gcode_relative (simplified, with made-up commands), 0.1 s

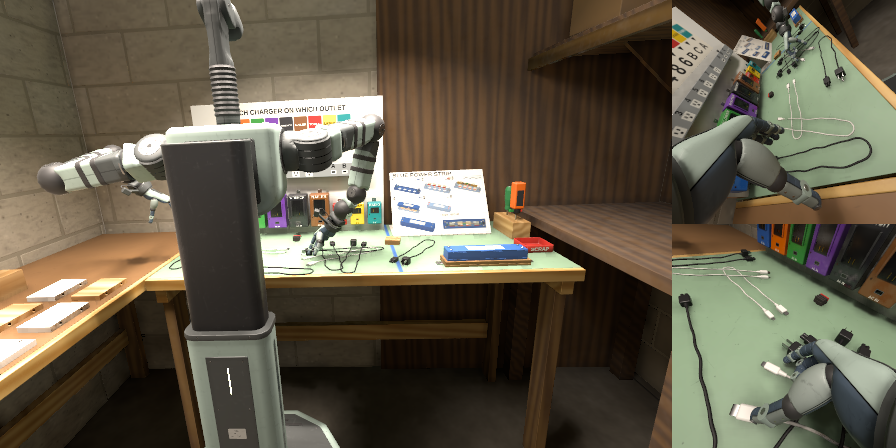R 316 -159 32, -40 43 -81, 89 38 -24, 50, tips 13 -3 104, 13 81 105, 5 37 62, -9 34 55. L 333 382 174, 0 -1 -100, -43 90 -1, 81, tips 13 10 103, 18 -89 104, 3 -90 105, -11 -90 102. Base. Camera -859 -319 447, 97 5 -25, 4 -100 -5

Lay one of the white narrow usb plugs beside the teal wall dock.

T1 G91 G1 X1.7 Y0.2 Z-3.9 A0.0 B0.0 C0.0 S49.5
